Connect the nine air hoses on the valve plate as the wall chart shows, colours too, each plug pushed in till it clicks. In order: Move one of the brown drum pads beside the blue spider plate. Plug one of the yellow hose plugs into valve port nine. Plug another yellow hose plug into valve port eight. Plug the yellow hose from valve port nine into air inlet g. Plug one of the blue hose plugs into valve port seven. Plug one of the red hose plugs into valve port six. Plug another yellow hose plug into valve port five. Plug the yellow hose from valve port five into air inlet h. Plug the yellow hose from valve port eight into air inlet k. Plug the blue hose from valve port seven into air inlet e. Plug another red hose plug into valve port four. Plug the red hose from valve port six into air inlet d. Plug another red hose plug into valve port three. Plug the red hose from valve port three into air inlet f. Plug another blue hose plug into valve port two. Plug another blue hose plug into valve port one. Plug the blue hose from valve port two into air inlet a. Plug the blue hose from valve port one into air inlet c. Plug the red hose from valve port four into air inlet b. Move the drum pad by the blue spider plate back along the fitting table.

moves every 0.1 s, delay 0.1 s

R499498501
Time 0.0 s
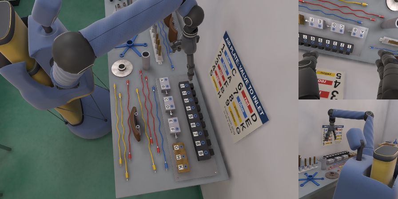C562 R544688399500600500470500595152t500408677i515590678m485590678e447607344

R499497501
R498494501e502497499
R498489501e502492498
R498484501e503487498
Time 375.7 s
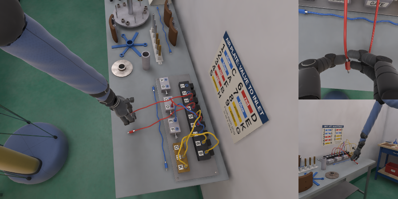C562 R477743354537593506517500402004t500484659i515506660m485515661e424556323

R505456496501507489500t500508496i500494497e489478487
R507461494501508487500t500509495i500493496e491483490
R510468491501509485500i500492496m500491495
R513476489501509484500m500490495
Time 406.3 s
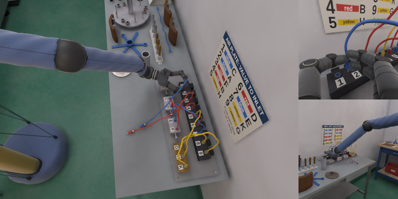C562 R557737396595509470470511405001t500485659i515505661m485513661e428632361

R509502493
hold
R498498499500500500500t500509495i500492495m500492496
Rt500506497i500495497m500495498
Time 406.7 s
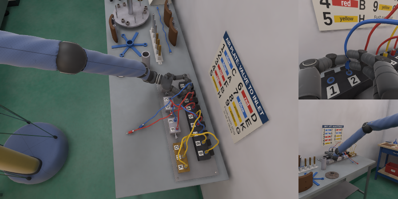C562 R562739393596508472471511405001t500485659i515505661m485513661e427635362

Rt500505497
R498499499
hold
R497499499
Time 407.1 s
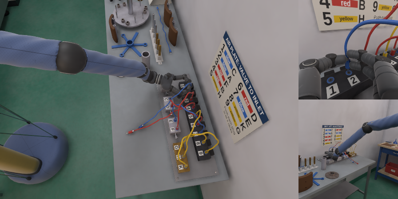C562 R561740392595508471471511405002t500485659i515505661m485513661e427635362

hold
hold
hold
hold
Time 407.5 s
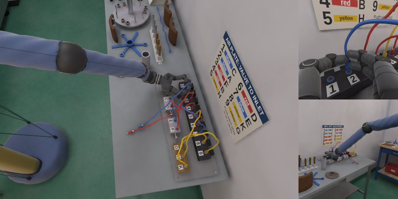C562 R561740392596508471471511405002t500485659i515505661m485513661e427635362

R498498499498500500500
R498499499496500500500
R499500499497500501500
R499500499
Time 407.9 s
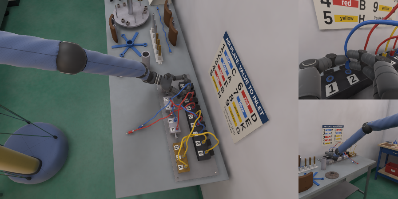C562 R561740392596507471471508405002t500485659i515505661m485513661e427636363

R500499498500500500500
R500500498
hold
R499500499
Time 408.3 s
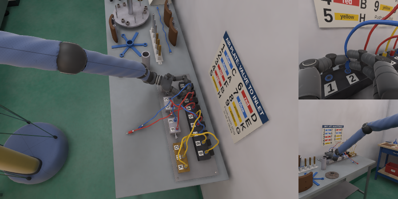C562 R561741392595508471471507405002t500485659i515505661m485513661e426637363

hold
R498500499
R498500499
R498501499
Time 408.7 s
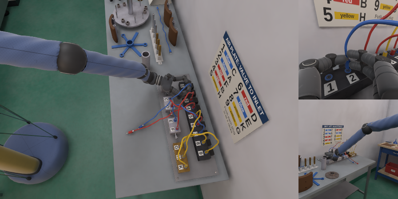C562 R562742392595508471471507405002t500485659i515505661m485513661e426638364

Rt500507496m500495497
Rt500508496i500493496m500494497
Rt500509495m500493496
Ri500492495
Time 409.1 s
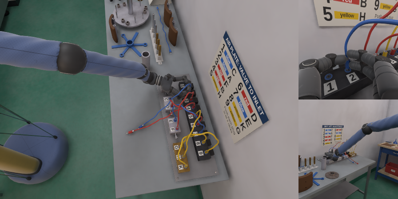C562 R562742392595508471471507405002t500485659i515505661m485513661e426638364

R498500499t500512493i500490494m500490495
R498502499t500518489i500485490m500486492
R498504499t500519487i500484489m500484491
R497506499500500502500t500519487
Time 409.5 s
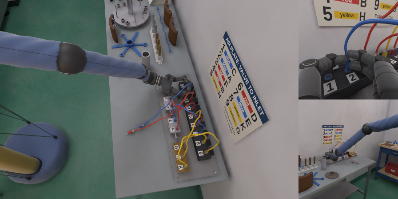C562 R562742392595508471471507405001t500485659i515504661m485513661e426639364

R497506500
R496508500500500502500t500519487
R495510500500499503500
hold
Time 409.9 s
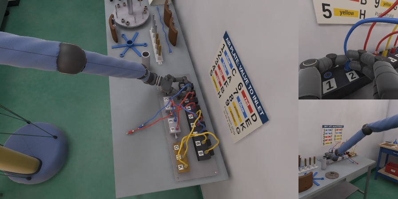C562 R562744392595509471470507405000t500486659i515504661m485512661e425640365

hold
hold
R497501500499500499500
R498498499499500497500
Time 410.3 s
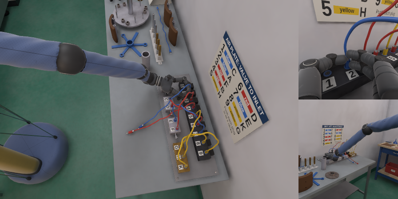C562 R562745392595511472471506405000t500486659i515504661m485513661e425640364

R499497499500500497500
hold
R498499498t500513491i500492493m500489493
R497500498t500501497i500506497m500500497
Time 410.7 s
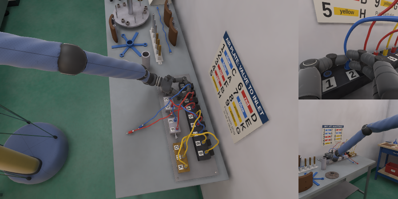C562 R562745392595508471471507405000t500486659i515504661m485513661e425641365

Rt500493500i500515499m500507499
Rt500492501i500516500m500509500
R498500499t500492501i500513501m500509501
R498499499t500496500i500505501m500508501
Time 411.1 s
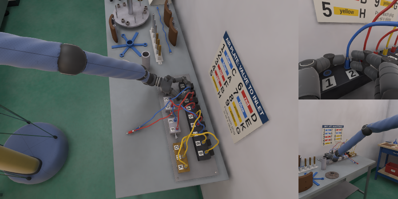C562 R561745392595508471471507405016t500479659i515518660m485517659e425641365

R492499500t500500499i500501500
R486499501m500506501
R478497504501500502500
R470493507502500506500m500502501
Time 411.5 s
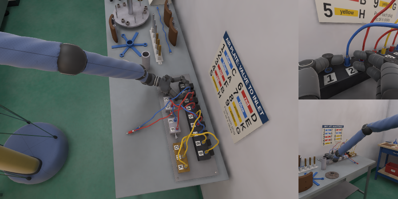C562 R558745393596508472471507405022t500478659i515521660m485523660e425640364

R465486508503500510500m500500501
R465482508504501512500m500497500
R478486505503501509500
R492493502m500497499
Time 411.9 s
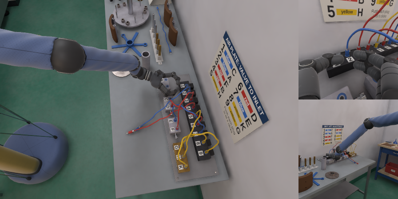C562 R544740397593523473471507405022t500478659i515521660m485523661e430624355

hold
R500499499
Rm500499500
hold
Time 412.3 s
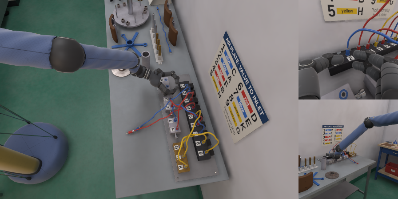C562 R544741397593525472470507405021t500478659i515521660m485521660e430622355

R498496498
R498495498
hold
hold
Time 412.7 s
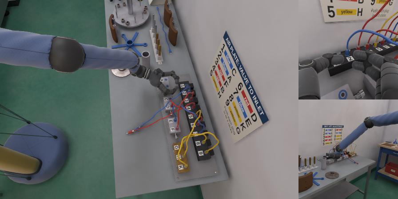C562 R543740397593525472470507405020t500478659i515521660m485521660e430622354

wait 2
R498497498 B501500500
R497497497 B502499500
R497498497 B503499499
R497499497 B505499499
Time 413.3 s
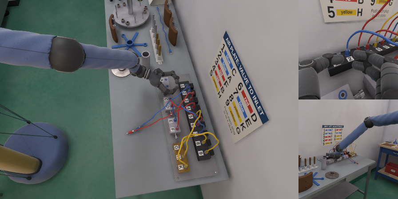C562 R543739397593525472470507405020t500478659i515521660m485521660e431621354

R496498496 B506499499
R495498496 B506498499
R495498495 B507498499
R495498494 B508498498
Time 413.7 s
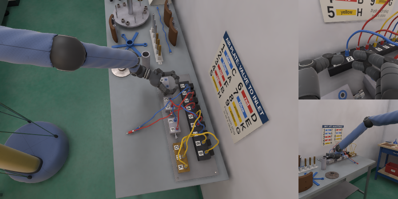C562 R543740397593525472470507405020t500478659i515521660m485521660e432621355

R494498494500499500500 B509497498
R494498493 B510497499
R494499493 B511497498
R493498493 B512497498
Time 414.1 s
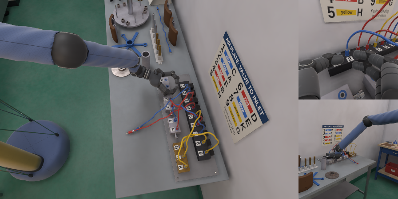C562 R543740397593525473470507405020t500478659i515521660m485521660e434619357

R493497492 B513497498
R493497492 B513496497
R492498492500500500500 B513496497
R492499490500499500500 B514496498
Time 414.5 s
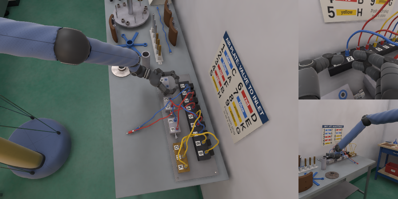C562 R543739397593525472470507405020t500478659i515521660m485521660e436617359

R492498490 B515496498
R492498491 B515496497
R492498491 B516496497
R491497490500500500500 B516496497
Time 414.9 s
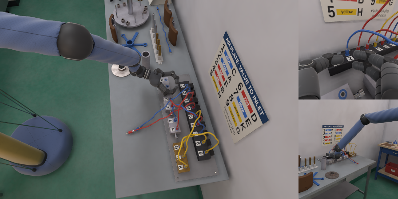C562 R543740397593525473470507405020t500478659i515521660m485521660e439614362

R491498491 B516495497
R491498490500499500500 B516495497
R492499490 B516496497
R491498489 B516496497
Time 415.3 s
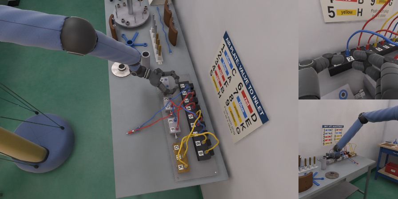C562 R543740397593525473470507405020t500478659i515521660m485521660e443612365

R491497490 B516495497
R491498490 B516495497
R491499490500500500500 B516496497
R492498491500499500500 B516496497
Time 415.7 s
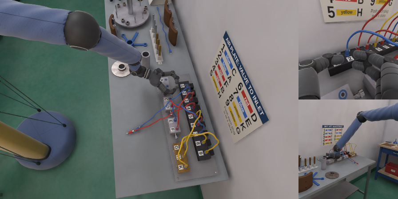C562 R543740397593525472470507405020t500478659i515521660m485521660e446610369

R492497491 B516495498
R492498491 B515496498
R492498491 B514496497
R492498491 B514496497
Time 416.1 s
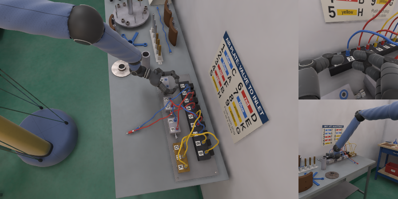C562 R543740398593525472470506405020t500478659i515521660m485521660e449607373

R493498491500499500500 B514496498
R492498492 B513496498
R493498493 B512497498
R493499493 B511497498
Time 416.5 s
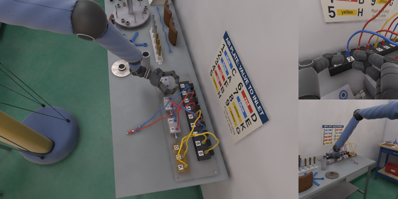C562 R544740398593525473470506405020t500478659i515521660m485521660e452605376

R494497493 B510497498
R494497493 B510497498
R495498494 B509498498
R495499496 B508498499
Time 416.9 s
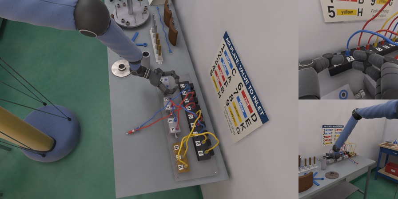C562 R543740397593525472470506405020t500478659i515521660m485521660e454604378

R495498496 B507498499
R496497496500499499500 B506498499
R496498497 B505499499
R497498497500500500500 B504499499
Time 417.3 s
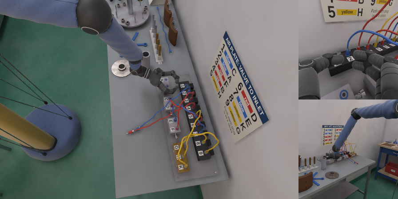C562 R544740398593525472470507405020t500478659i515521660m485521660e455603380

R497498497
B501499500
hold
hold
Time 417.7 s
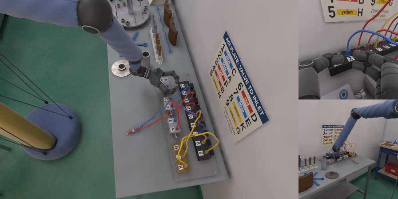C562 R543740398593525472470506405020t500478659i515521660m485521660e456603381

hold
hold
R494483504505504506500t500492500i500507500m500508500
R490468509510508513500t500485502i500516503m500516503
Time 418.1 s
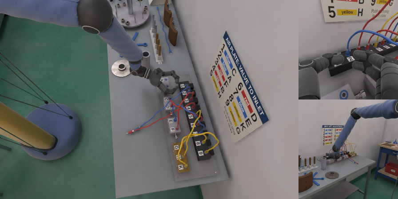C562 R543738398591529471468508406023t500477659i515522660m485522660e456600381

R489463512513511514500t500483508i500518509m500518509
R491467513514514513500t500487508i500513508m500513508
R494471513515516512500
R495474514515516511500
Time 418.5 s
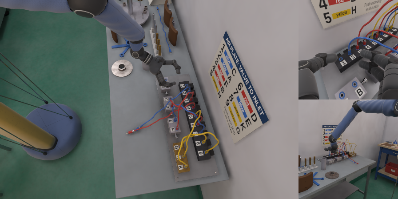C562 R539724404578552464449520417058t500459667i515540669m485540668e455582377

R496476514515516510500t500499501m500501501
R497477514515517510500
R497479515515517510500
R497481516516517509500
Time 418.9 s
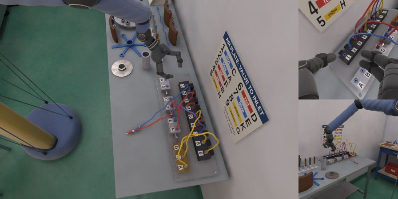C562 R538717409562568462430527434060t500458668i515540669m485541669e454576375

R498485518516516508500
R500488519517516508500
R501491520517516507500
R502493522517515506500
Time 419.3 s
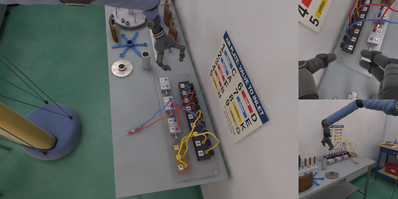C562 R537712419543585469412531465060t500458668i515540669m485541669e453572372

R502496523517515506500
R502498523517515506500
R502502525518515505500
R503504526518515504500
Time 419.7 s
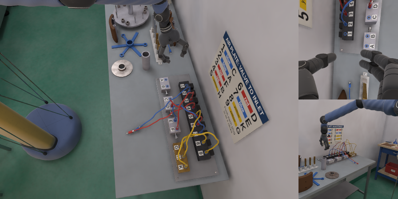C562 R539712429531593482405530490060t500458668i515540669m485541669e453574371

R503505527518516504500
R504506528518516504500
R503508529517516504500
R503509530515517505500
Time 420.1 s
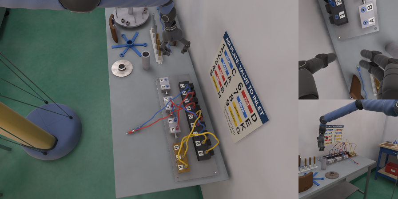C562 R541715442523597500405522521060t500458668i515540669m485541669e453577372

R503511533513519505500
R503512536511520505500
R503514537507520505500
R503515538502521505500
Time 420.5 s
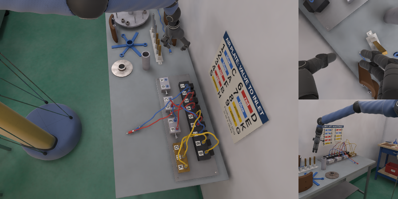C562 R543721457517598512414508551060t500458668i515540669m485541669e455586377

R503517537499520506500
R502519534497518506500
R501523528495516505500e497551567
R500529524495513503500
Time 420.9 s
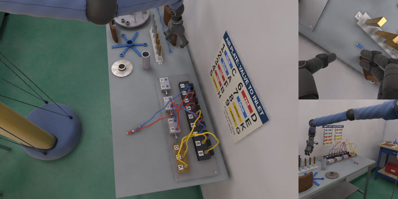C562 R545732473509599506434501575060t500458668i515540669m485541669e457611401

R500530521496510502500
R498530514497506501500
R498519506
hold
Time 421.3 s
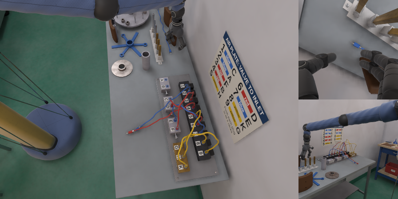C562 R545744480506600501442502582060t500458668i515540669m485541669e455621418

R498499498
hold
hold
R496503500
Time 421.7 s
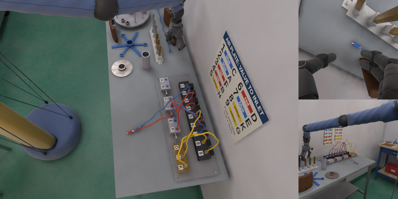C562 R545744481507600501442503581060t500458668i515540669m485541669e454623420

R495511502500499500500
R494516502
R494517502
R494516502500500499500
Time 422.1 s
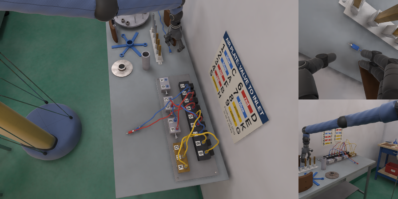C562 R544750482506600501441503581060t500458668i515540669m485541669e453626423

R495516503
R496512501
R496509500
R497505498
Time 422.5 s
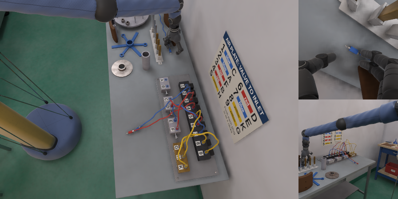C562 R543758483507600501441503581060t500458668i515540669m485541669e451631427

R497503498
R497501497
R497499496
R497498492
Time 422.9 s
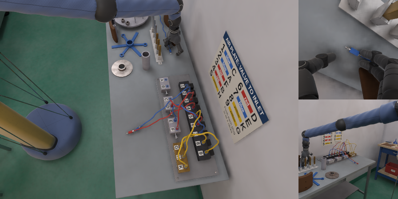C562 R544760483507600501441504581060t500458668i515540669m485541669e450632429

R498498488
R500498483
R501498479
R501498477
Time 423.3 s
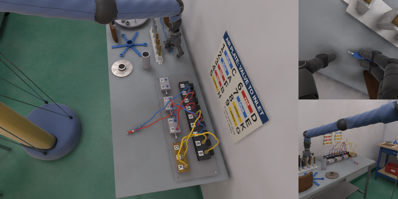C562 R545760478507600501442504581060t500458668i515540669m485541669e451632425

R501498475
R502498473499502500500
R500498473499506501500
R498498473499513501500
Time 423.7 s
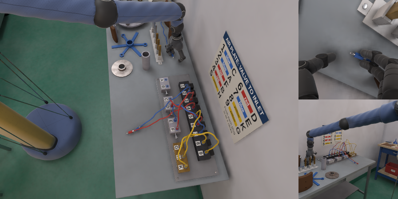C562 R546760468507600500443504582060t500458668i515540669m485541669e452630418

R497498471498519501500
R495498473498521502500i500500501
R495498474498520502500
R495499476499517502500
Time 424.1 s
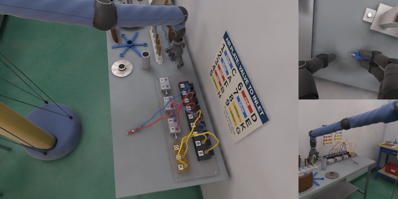C562 R546760456504600496468505595060t500458668i515540669m485541669e453630413

R496499479499513502500
R497498481499508501500m500499499
R497498485499504500500
R498498488
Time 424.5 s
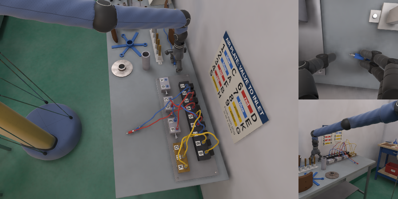C562 R546760448501600494485506599060t500458668i515540669m485541669e453630411

R497498492500500500500i500501500m500499500
hold
hold
hold
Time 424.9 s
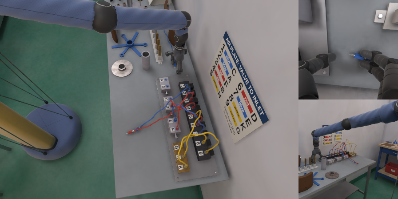C562 R547760446501600495485505599060t500458668i515540669m485541669e453630410

R497494501
R497488504500501500500t500502498i500496494m500495494
R496481502500505500500t500512491i500488491m500488491
R495477498500511499500i500488492m500488492
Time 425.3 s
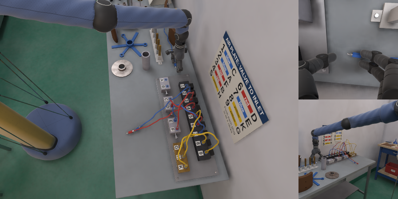C562 R547756448500600494489506599051t500462665i515536664m485535664e454628409

R494478494501520498500i500490496m500490497
R493483492501528498500i500493499m500494499
R494488493501531498500t500502500i500494500m500495500
R495491496501532499500t500502500i500495500m500495500
